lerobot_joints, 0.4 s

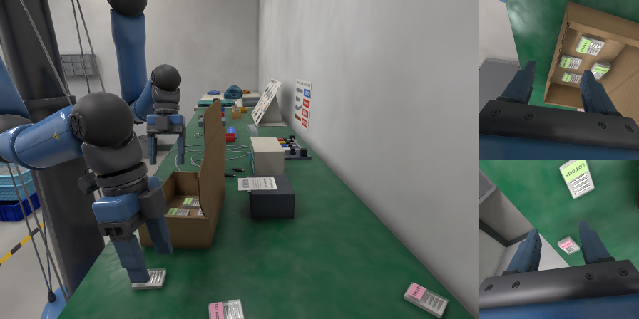R joints -3 18 91 2 -97 -14, 585 -178 91, 20 4 -98, -30 95 -2, 56. L joints -19 -15 135 12 -104 -34, 344 80 131, 18 -27 -95, 84 54 0, 66. Torso joints 713. Base. Camera 893 -389 381, -52 78 -34, 84 55 -1
{"right_j1.pos": -3.3, "right_j2.pos": 18.0, "right_j3.pos": 90.7, "right_j4.pos": 2.0, "right_j5.pos": -96.9, "right_j6.pos": -13.8, "right_grip.pos": 60, "left_j1.pos": -18.7, "left_j2.pos": -14.9, "left_j3.pos": 134.8, "left_j4.pos": 12.0, "left_j5.pos": -104.5, "left_j6.pos": -34.1, "left_grip.pos": 70, "t1.pos": 712.9, "forward.pos": 0.0, "left.pos": 0.0, "turn_left.pos": 0.0}

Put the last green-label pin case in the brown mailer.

{"right_j1.pos": -3.3, "right_j2.pos": 18.0, "right_j3.pos": 90.6, "right_j4.pos": 2.0, "right_j5.pos": -96.9, "right_j6.pos": -13.8, "right_grip.pos": 60, "left_j1.pos": -18.7, "left_j2.pos": -15.0, "left_j3.pos": 134.8, "left_j4.pos": 12.0, "left_j5.pos": -104.4, "left_j6.pos": -34.1, "left_grip.pos": 70, "t1.pos": 712.9, "forward.pos": -64.5, "left.pos": -60.7, "turn_left.pos": 7.4}
